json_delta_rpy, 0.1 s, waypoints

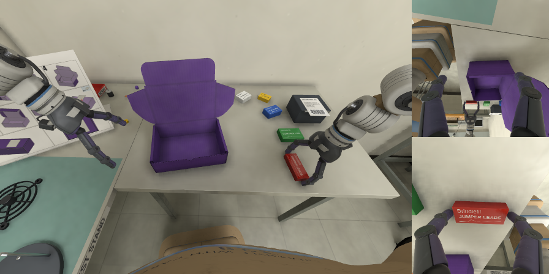R 303 -354 818, 2 24 -97, -100 7 0, 104, tips 0 -60 146, 0 60 147. L 399 198 941, 0 -42 -91, 100 0 0, 126, tips 0 74 146, 0 -74 147. Base. Head -9 50. Camera 106 -12 1273, 63 -9 -77, -15 -99 0

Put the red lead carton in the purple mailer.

{"right": {"position": {"x": 0.1, "y": 0.0, "z": 0.0}, "rotation": {"roll": 0.0, "pitch": -0.1, "yaw": -0.5}, "grip": 0.66, "thumb": {"thumb_x": 0.0, "thumb_y": 9.0, "thumb_z": -0.1}, "index": {"index_x": 0.0, "index_y": -12.2, "index_z": 0.0}}, "left": {"position": {"x": -0.1, "y": -0.1, "z": 0.0}, "index": {"index_x": 0.0, "index_y": -0.5, "index_z": 0.0}}, "base": {"forward": 0.3, "left": -0.2, "turn_left": 0.0}, "head": {"pan": 1.1, "tilt": -0.3}}
